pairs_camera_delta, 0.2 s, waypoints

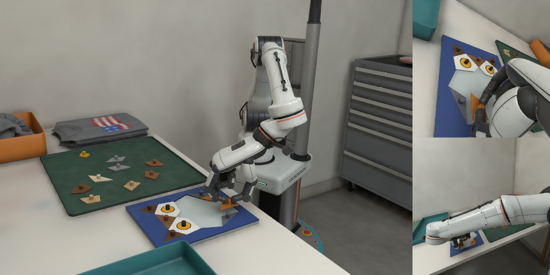R 58 179 1085, -6 94 35, -100 -5 -4, 0, tips 25 51 154, 26 80 156, 9 63 91, -14 60 82, -31 58 74. Base. Camera 575, 1 -94 -35

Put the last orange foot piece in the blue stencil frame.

position x=+0 y=+7 z=+4 rotation rx=+0.1 ry=-0.7 rz=+0.0 thumb thumb_x=+1 thumb_y=+3 thumb_z=-1 index index_x=+1 index_y=-3 index_z=-2 middle middle_x=+0 middle_y=-1 middle_z=+1 ring ring_x=+0 ring_y=+0 ring_z=+0 little little_x=+1 little_y=-1 little_z=+1 | base forward=+0 left=+0 turn_left=+0.0
